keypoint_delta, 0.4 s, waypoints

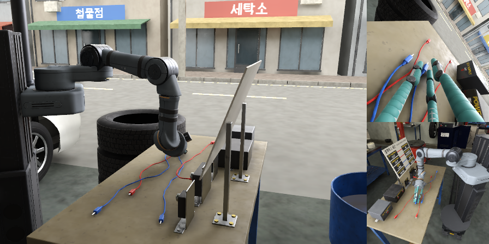R -8 438 1348, 16 41 90, 7 -91 41, 28. Base. Camera 461, 0 23 97, 100 -1 0

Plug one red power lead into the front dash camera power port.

R501503499502478511498528489 B500500500
